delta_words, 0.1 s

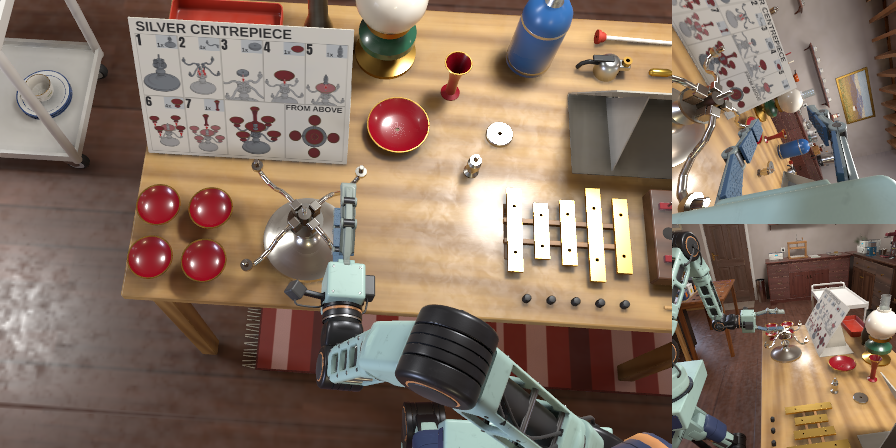R 20 1138 455, 2 10 99, 12 -99 10, 80. Base. Camera 1381, 0 94 35, 100 -1 0

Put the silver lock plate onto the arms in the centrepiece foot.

R right 32 down 5 away 29 tipnear 3 cw 6 tipleft 7 B500500500
